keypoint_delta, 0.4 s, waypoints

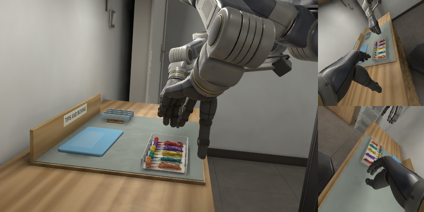R 74 248 947, 0 100 -1, -19 -1 -98, 17, tips 15 31 125, 24 62 125, 7 62 125, -10 40 66, -21 39 59. L 71 167 550, -6 98 19, 30 20 -93, 96, tips 15 12 123, 21 -106 124, 4 -106 125, -13 -107 122, -28 -104 102. Base. Camera 313, 2 21 98, 100 -8 0

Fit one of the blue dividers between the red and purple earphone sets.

R501499499500500504498500496t499500500r500500500l500501499 L501500499500500500500500500 B500468500
